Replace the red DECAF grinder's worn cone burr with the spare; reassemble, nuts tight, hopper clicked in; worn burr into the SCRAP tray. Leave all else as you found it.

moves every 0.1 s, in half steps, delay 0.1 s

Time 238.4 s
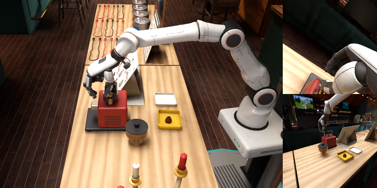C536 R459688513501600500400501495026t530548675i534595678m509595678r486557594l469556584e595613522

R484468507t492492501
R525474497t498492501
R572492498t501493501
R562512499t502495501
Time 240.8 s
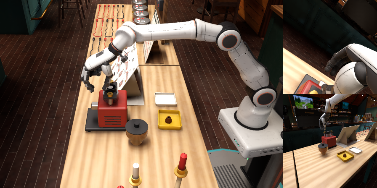C536 R456683517500600500400500494036t521538676i534595678m509595678r486557594l469556584e593615524

R564512500
R523530498
R493528493
R486510489
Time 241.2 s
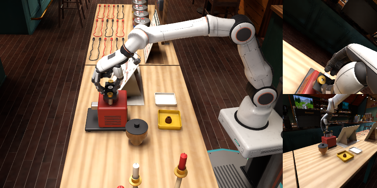C536 R468686516499600500400499494036t521538676i534595678m509595678r486557594l469556584e604608524

R490496475
R490498463t503505500
R479498466t506509500
R468498482t507513499
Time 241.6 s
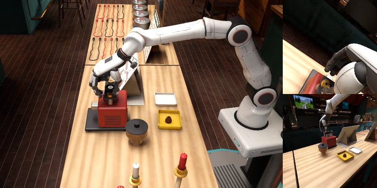C536 R465687512500600500400500494046t517528677i534595678m509595678r486557594l469556584e600610522

R469498509t504517498
R477498533t499515497
R493496545t495510498
R503492547t490504499
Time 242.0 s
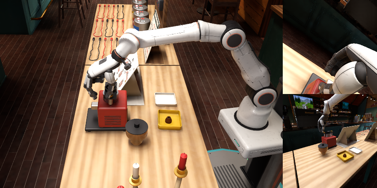C536 R460688511501600500400501495033t532541676i534595678m509595678r486557594l469556584e595613522

R494476529t489497500
R484468507t492492501
R525474497t498492501
R574494499t501493501
